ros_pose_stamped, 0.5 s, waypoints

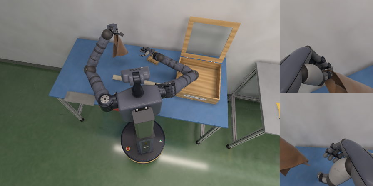R 590 -133 1072, 27 84 -47, 96 -26 9, 40, tips 15 20 124, 21 74 125, 4 75 125, -13 75 121, -27 77 109. L 654 57 1305, 36 -12 -93, -88 29 -38, 0, tips 16 -40 124, 24 -51 126, 4 -49 125, -12 -47 122, -28 -49 110. Base. Camera -489 67 2341, 46 -7 -88, -21 -98 -4
right_pose: {position: {x: 0.5897, y: -0.1331, z: 1.0722}, orientation: {x: -0.665, y: -0.539, z: -0.432, w: 0.283}}
right_gripper: {position: 0.0397}
right_thumb: {thumb_x: 0.0153, thumb_y: 0.0196, thumb_z: 0.1241}
right_index: {index_x: 0.0214, index_y: 0.0738, index_z: 0.1249}
right_middle: {middle_x: 0.0036, middle_y: 0.0749, middle_z: 0.1254}
right_ring: {ring_x: -0.0127, ring_y: 0.0747, ring_z: 0.1215}
right_little: {little_x: -0.0274, little_y: 0.0768, little_z: 0.1090}
left_pose: {position: {x: 0.6543, y: 0.0566, z: 1.3046}, orientation: {x: -0.576, y: 0.794, z: -0.157, w: 0.112}}
left_gripper: {position: 0.0000}
left_thumb: {thumb_x: 0.0156, thumb_y: -0.0399, thumb_z: 0.1244}
left_index: {index_x: 0.0236, index_y: -0.0509, index_z: 0.1259}
left_middle: {middle_x: 0.0037, middle_y: -0.0486, middle_z: 0.1249}
left_ring: {ring_x: -0.0123, ring_y: -0.0473, ring_z: 0.1220}
left_little: {little_x: -0.0279, little_y: -0.0488, little_z: 0.1096}
base: {forward: 0.0000, left: 0.0000, turn_left: 0.000}

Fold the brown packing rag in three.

right_pose: {position: {x: 0.5820, y: -0.1290, z: 1.0774}, orientation: {x: -0.678, y: -0.518, z: -0.444, w: 0.274}}
right_gripper: {position: 0.0396}
right_thumb: {thumb_x: 0.0154, thumb_y: 0.0194, thumb_z: 0.1241}
right_middle: {middle_x: 0.0036, middle_y: 0.0749, middle_z: 0.1246}
right_little: {little_x: -0.0274, little_y: 0.0769, little_z: 0.1090}
left_pose: {position: {x: 0.6495, y: 0.0537, z: 1.3040}, orientation: {x: -0.632, y: 0.749, z: -0.156, w: 0.121}}
left_thumb: {thumb_x: 0.0172, thumb_y: -0.0582, thumb_z: 0.1172}
left_index: {index_x: 0.0203, index_y: -0.0387, index_z: 0.1208}
left_middle: {middle_x: 0.0044, middle_y: -0.0446, middle_z: 0.1227}
